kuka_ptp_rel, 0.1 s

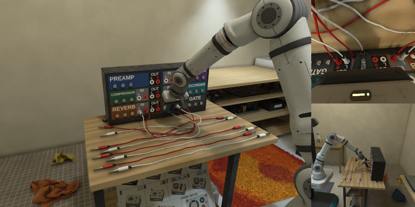R joints -19 21 106 -24 21 34, 672 172 60, 54 4 -84, -8 100 0, 12. Torso joints 300. Base. Camera -156 487 422, 90 -27 -35, -29 -96 -1

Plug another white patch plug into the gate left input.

PTP_REL {A1 0.14, A2 0.85, A3 -1.21, A4 0.56, A5 0.32, A6 -0.70}
GRIP(0.2)
